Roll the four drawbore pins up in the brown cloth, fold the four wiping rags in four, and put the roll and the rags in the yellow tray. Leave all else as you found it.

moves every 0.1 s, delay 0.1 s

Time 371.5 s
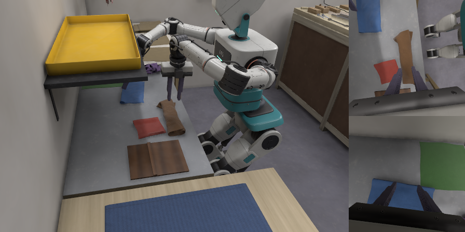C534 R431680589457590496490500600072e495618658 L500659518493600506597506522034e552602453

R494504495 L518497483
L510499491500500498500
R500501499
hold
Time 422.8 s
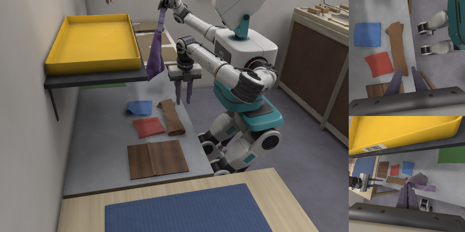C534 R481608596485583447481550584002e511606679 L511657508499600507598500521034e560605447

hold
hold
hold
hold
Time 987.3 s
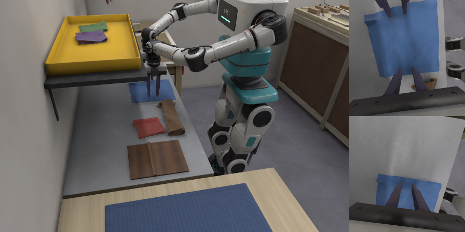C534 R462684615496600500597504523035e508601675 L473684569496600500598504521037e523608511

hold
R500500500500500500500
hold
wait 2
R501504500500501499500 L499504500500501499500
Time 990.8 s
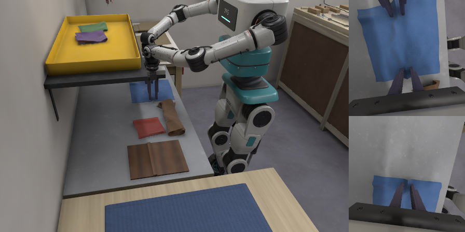C534 R464689615500600500598500519023e508603673 L473689569500600501598500519023e524609515

R500503500500500500500
hold
R501503501500500500495 L500503499500500499494
hold
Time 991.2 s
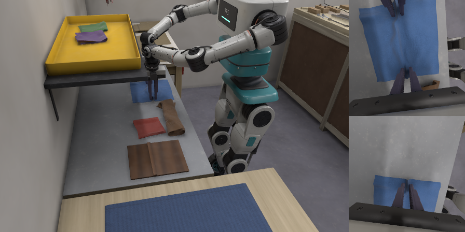C534 R464689615500600500598500519016e508603673 L473689569499600501598500520016e524610515

hold
hold
R500503501500500499496 L501503499499500500497
hold
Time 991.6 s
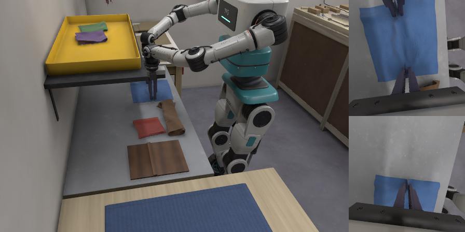C534 R464689615500600500598500519011e508603673 L473689569500600501598500520010e524609515

R500503501500500500503 L501503500500500500503
hold
R500503501500500500495 L501503499500500499495
hold
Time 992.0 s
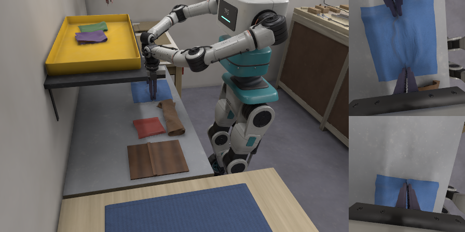C534 R464689615500600500598500519005e508603673 L473689569499600501598500519005e524610515

hold
hold
hold
hold
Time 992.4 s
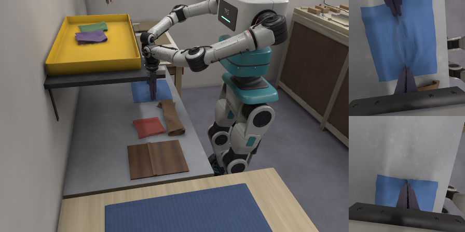C534 R464689615500600500598500519002e508603673 L473689569500600501598500519003e524609515

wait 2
R500498501499500502500 L500497499500500503500
R500492500499500505500 L501491499499499506500
R499484499498499508500 L500484499499499508500
R498478499497499510500 L500479499499499510500
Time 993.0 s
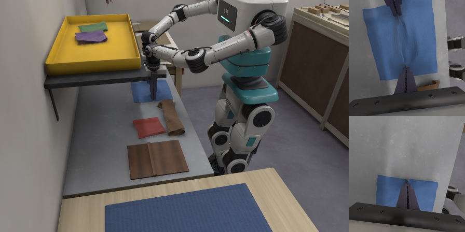C534 R464688615496600499598504519002e509603675 L473688569495600500598505520003e524610512

R497477499496499511500 L499478499498499511500e497490483
R497477499497499511500 L498478499498499511500
R497477499497499509500 L497477499499500509500
R496477498497500507500 L496477499499500507500
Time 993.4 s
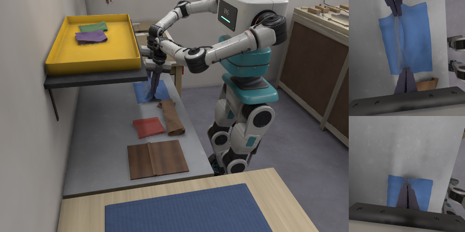C534 R462678615480598494596521521002e514599682 L473678569479598498595521521003e523606505

R494478499498500507500 L494477498499500507500
R492478499498500507500 L493477498499500507500
R491477498498500507500 L492478498499500507500
R491478498498500507500 L490479498499500507500
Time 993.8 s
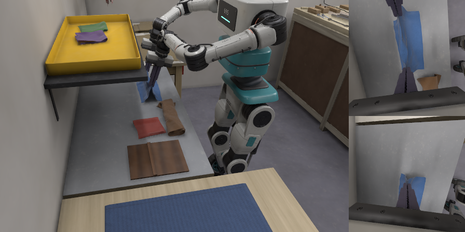C534 R460668614469595491593532520002e516595686 L470668568468595497593532520003e522602502

R490480498498499507500 L489480498499501507500
R488482497498499507500 L488481497499501507500
R485484496498500507500 L485483496499500507500
R482486495497500507500 L483486496499500507500
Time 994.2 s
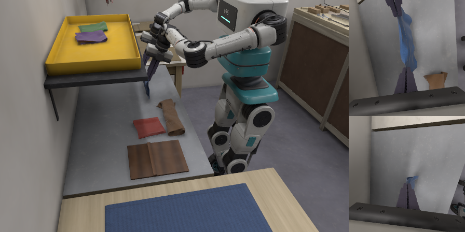C534 R456659613460591487589542519002e518593688 L466659567458591496589542519003e521598500

R484489495498499505500 L484489496500500506500
R489493497499499504500 L489493497500500504500
R495496498499500502500 L494497498
R498499500 L498499499500500501500
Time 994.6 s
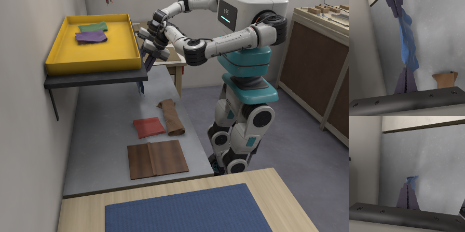C534 R449654611453587485585549519002e517593687 L459654565451587495585549519003e521596499

L500500500
hold
hold
hold
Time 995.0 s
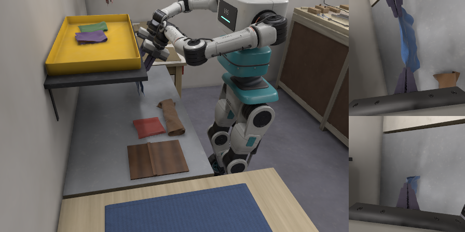C534 R449654611452587484585550518002e517593687 L459653565450587495585550519003e521596499

hold
hold
hold
hold
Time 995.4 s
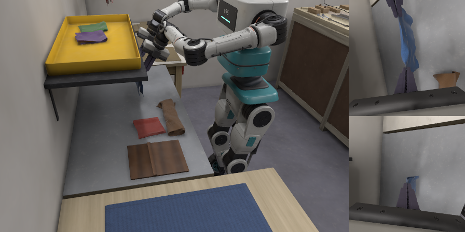C534 R449654611453587484585550518002e517593687 L459653565450587495585550519003e521596499

hold
hold
hold
hold
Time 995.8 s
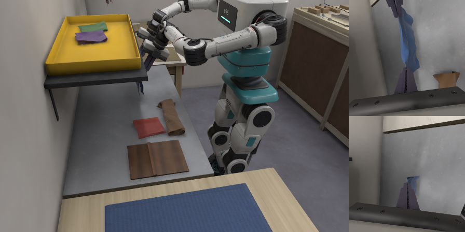C534 R449654611453587484585550518002e517593687 L459653565450587495585550519003e521596499

hold
hold
hold
R495503499500500502500 L495503498499500502500
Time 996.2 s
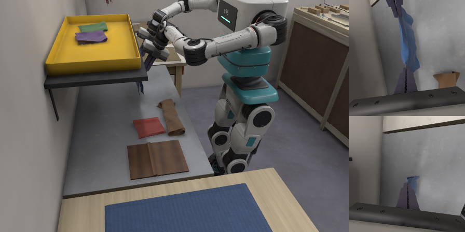C534 R449654611453587484585550518002e517593687 L459653565450587495585550519003e521596499

R489506498499500503500 L489506496499500503500
R488510498499500504500 L488510496499500504500
R491512498499500505500e500503499 L491513497499501505500
R498515499 L498516499
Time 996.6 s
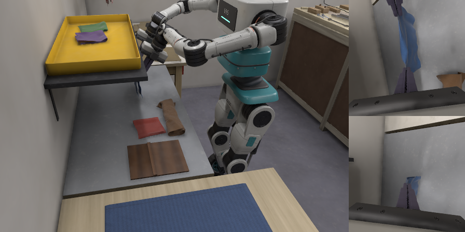C534 R445656611449585484583553518002e517594687 L455656564447585494583553518003e521597499

R505517501500500500500 L505517501500500500500
R511517502 L511516502501500499500
R514514503500499499500 L514513503501500499500e502505497
R516511504499499499500 L516512503501500499500e502504497
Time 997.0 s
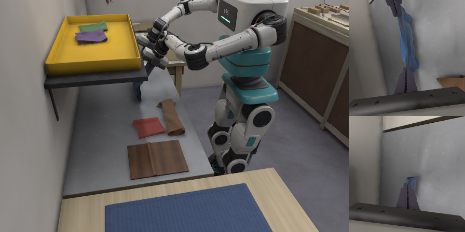C534 R446663611448584483582555518002e518596687 L457663564445584494582555518003e522601499

R518511504499500498500 L517511504501501499500
R517511504499500499500 L518511504
R516511503499499500500 L517511503
R516512504498499500500 L516512503
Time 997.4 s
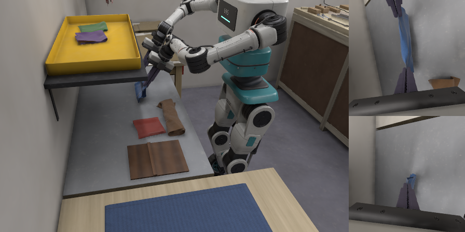C534 R453668612449584482583553518002e522596690 L463667566446584496583554518003e523604497

R516512503498499500500 L515512503501500501500
R515512503498498501500 L515512503
R515512503498498501500 L515513503500501502500
R515512504498499501500 L515512504
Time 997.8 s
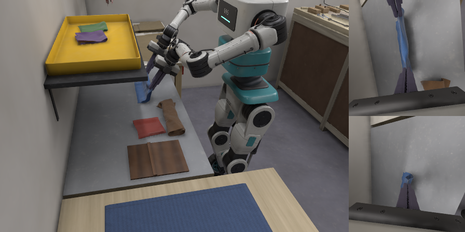C534 R460673613449584479582554518002e526596693 L470673567445584497582554518003e525608497

R515512503498499501500 L515512503500500501500
R515513503 L515512503501500501500
R515513503499500501500 L515513503
R515512503499500501500 L515513504500501501500
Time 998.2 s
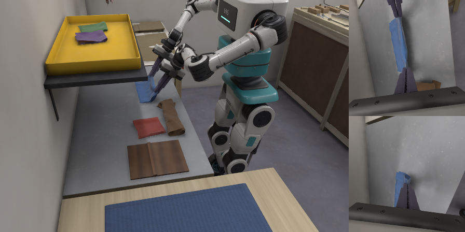C534 R467679615449582476581556518002e530596696 L477679568443582497581556518003e527612497

R515512504499499501500 L514512504500501502500
R513511503 L514511503
R512510502499499500500e509505503 L513510503
R512509501e515511504 L511509502e501503502
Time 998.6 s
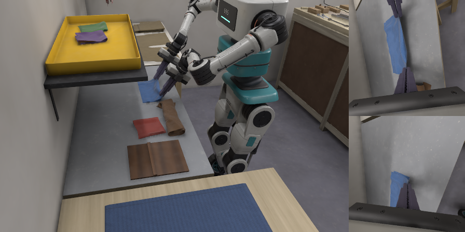C534 R473684617448581474580557518002e534597697 L483684570442581498580557517003e529616497

R510507502499499500500e519514504 L509506502
R506504502499500500500e516511503 L506504501
R502502502e508506501
L500501500
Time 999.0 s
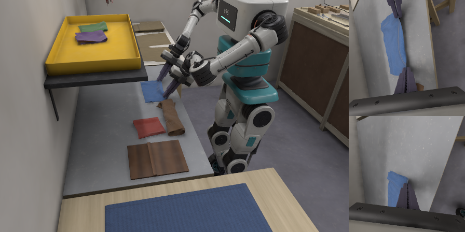C534 R478687617448581472580557517002e540602699 L488687571442581498580558517003e530618498

hold
hold
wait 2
R498499499500500500510 L498499500501500500510
R497498499 L497498499
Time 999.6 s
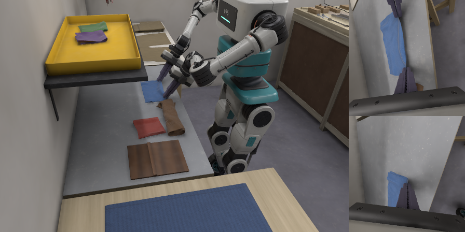C534 R478687618448581473580557517002e541602699 L488687571442581498580557517003e530618498

R497498499 L497498499500500500500
R498499500500500500514 L498499500499500500514
R499499500 L499499500
L500499500500500500500
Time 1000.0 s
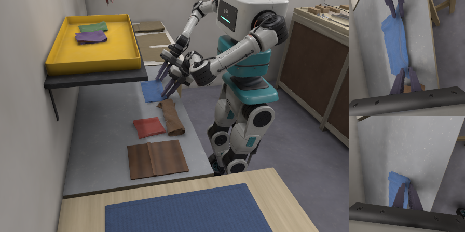C534 R477686617448581473580557517016e540602699 L487687571442582498580557517016e529617498

R503499500501500498500 L503499500501500498500
R508499501501500496500 L507500501501500496500
R512500503501500495500 L512500502501500495500
R514501504501500495503 L515500504501500495503
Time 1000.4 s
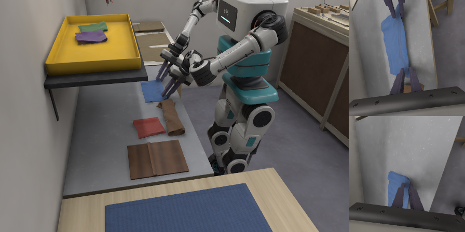C534 R478686617451583473582555518016e540602699 L488686571445583499582555518017e529617498

R512499503501500495500 L513499503501500494500
R510497502502500494500 L510498503501500494500
R507492501503500493500 L508493502501500493500
R506486501503501492500 L506488502501500492503
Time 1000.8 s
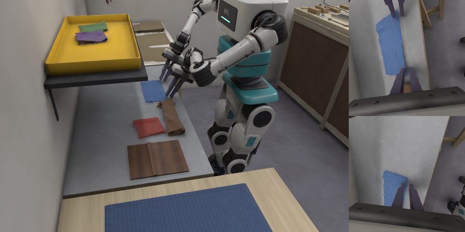C534 R483686619457587475586547519019e540599700 L494686572452588500586547519019e530617497

R505484501503501492500 L505485501501499492500
R504486501504500493500 L504484500501498492500
R503491499504494495500 L503486499502495494500
R502495498505488498503 L501488498503491496503
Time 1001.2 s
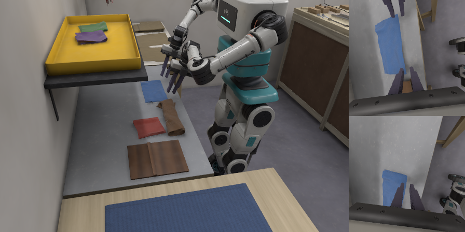C534 R486679619467592480591536520019e538598699 L496680573463593501591536521022e528615497

R500498496505485500500 L501489496504487496500
R500499495505484500500 L500489495505485497500
R500499494506483500500 L500490492504485497500e501499495
R499499492506482500500 L501490490504486497504
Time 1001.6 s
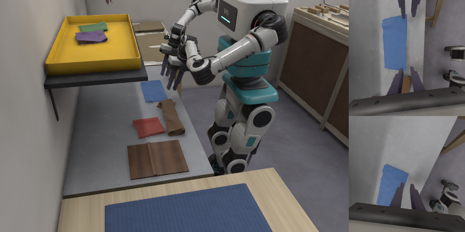C534 R486678618473594481585533541022e535599698 L497674571468595501587529539025e529615496

R499499491506482501500 L501490490504486498500
R499499490505483501500 L501491489504485497500
R499499491505483500500 L500492488504485497500
R498500491506483500500 L500493488504485498503
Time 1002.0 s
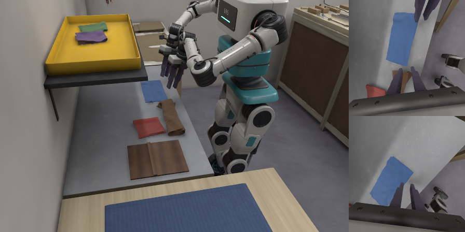C534 R486678615477596482572529563022e531603694 L497671567471596501579524556029e530615493

R499500490506483500500 L500495489505485498500
R499500490506483501500 L500497488504485497500
R499500491505484501500 L500498489504485497500
R499500491504485500500 L499499490505485497504
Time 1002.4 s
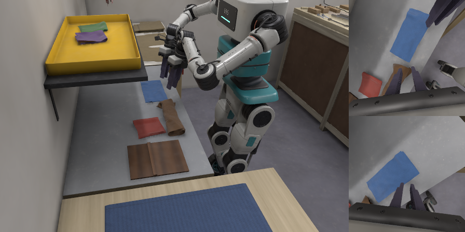C534 R485677610481597485553523582022e526606689 L497668562475597501565516575032e532617489

R499501491504486500500 L499500489505484497500
R499502491505487500500 L499501489505484497500
R499501492505487501500 L498501490505484497500
R499502491504487501500 L498501490505484497504
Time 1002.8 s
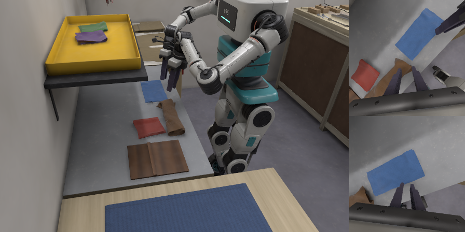C534 R485678606484598489531516594022e521609684 L497668557479598503543506590036e535619486

R498503491504487500500 L498500489504483497500
R498503491504487500500 L497500489504483497500
R499503491504487500500 L496501489505484497500e506502491
R499503490504487500500 L496501488505484497504
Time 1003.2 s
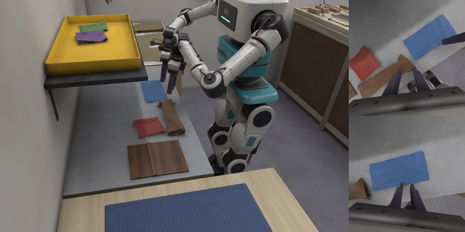C534 R484679602485599492511510599022e517611679 L496668552483598505519498598040e538622483

R499504490504487500500 L496501488505484497500
R498505490504487501500 L496502489505484497500
R499505490504487501500 L496502488505483497500
R499504491504488500500 L496502489504484498500
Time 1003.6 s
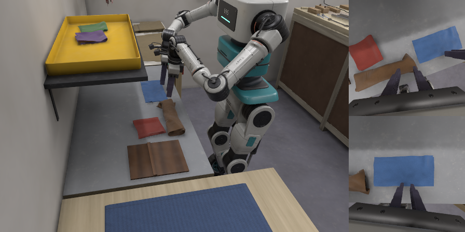C534 R484680598486599494493505600022e513612674 L494668548485599509497491600044e541623479

R499502494503492500500 L497501493502491499500
L499500498501497499503
hold
hold
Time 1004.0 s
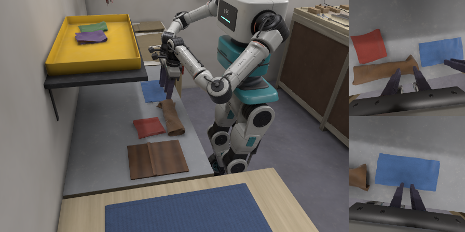C534 R483682595487599498479499598022e510613670 L493669544487598511479486597044e544625478

hold
hold
L500500500
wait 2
R500506500500500499500
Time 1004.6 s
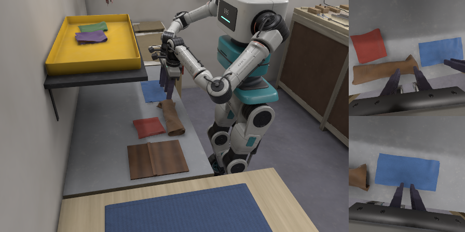C534 R483682595486599498479500598022e510613670 L493669544487598511479486597047e544625478

R500511499500500498500
R500512499500500497500
R501510499501500497500
R501508500501500497500
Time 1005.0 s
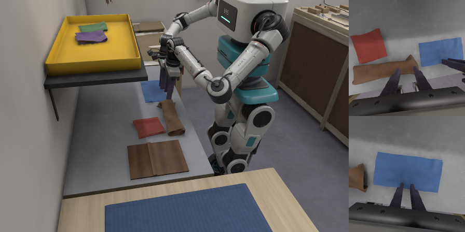C534 R483686595490599498479500598022e511614669 L493669544487598511479486597047e544625478

R500506500
R500505500500500499500
R501505500
R500504500
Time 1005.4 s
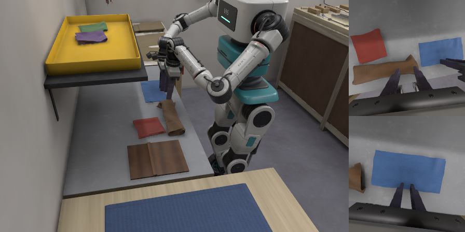C534 R484689595492600499479500598022e510615668 L493669544487598511479486597047e544625478

R500502500500500499497
R500502500500500499509
hold
hold
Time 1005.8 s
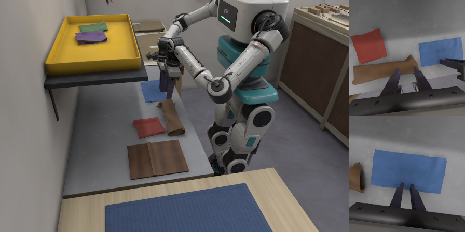C534 R484689595493600499479500598022e510615667 L493669544487598511479486597047e544625478

hold
hold
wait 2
R500498500500500501503
R500495500500500501511
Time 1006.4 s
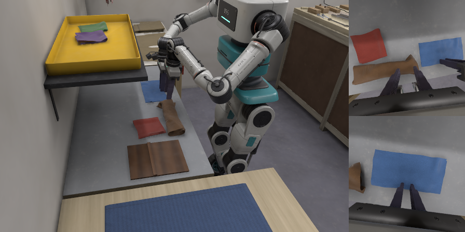C534 R484689595493600499479500598021e510615667 L493669544487598511479486597047e544625478

R499495500500500502500
R499496500499500502513
R499498500499500502500
R498499500500500502513
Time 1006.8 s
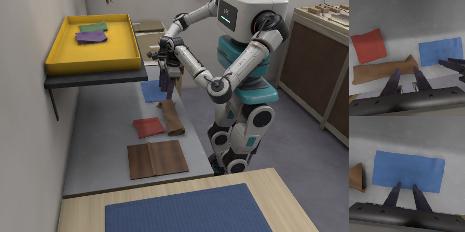C534 R484687595491600498479500598045e510615668 L493669544487598511479486597047e544625478

R498500500500500502500
R498499499499500502506
R498500500499500502500
R498501500
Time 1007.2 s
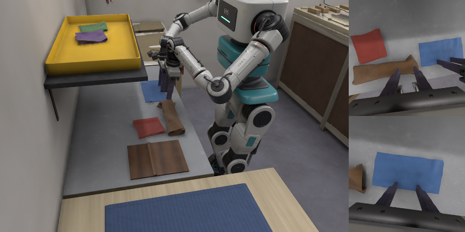C534 R483687595488599497479500598064e511615669 L493669544487598511479486597047e544625478

R499502500
R499503499
R500505500
R500505500
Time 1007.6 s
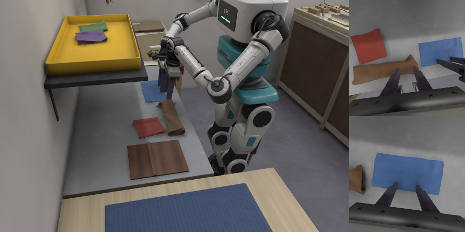C534 R482687595487599497479500598064e511615669 L493669544487598511479486597047e544625478

R500503500
hold
hold
R500502500500500500494
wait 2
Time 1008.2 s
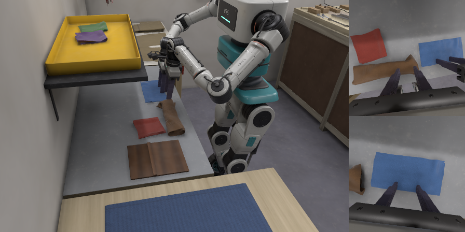C534 R482689594487599497478500598064e511615669 L493669544487598511479486597047e544625478

R499502500500500500490
hold
R500502500500501500504
R500502500500501500497
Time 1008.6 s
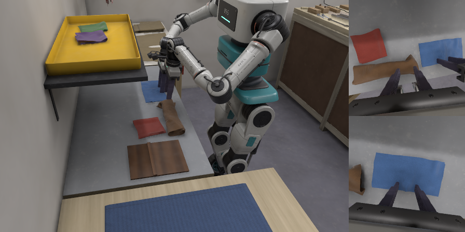C534 R482689594487599497479500598054e511615668 L493669544487598511479486597047e544625478

hold
R500502500500500500496
hold
hold
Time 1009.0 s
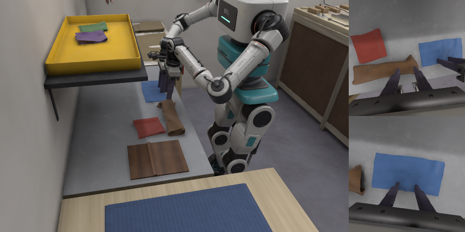C534 R482689594487599497479500598051e511615668 L493669544487598511479486597047e544625478

hold
R500502501500500500495
hold
hold
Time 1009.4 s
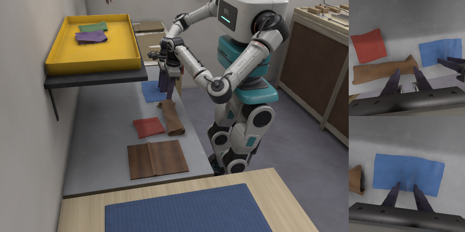C534 R482689594487599497479500598046e511615668 L493669544487598511479486597047e544625478

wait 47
R500502501500500500490
R500502501500500500490
R500502500500500500490
hold
hold
R500502501500500500503
R500502501500500500497
hold
R500502500500500500496
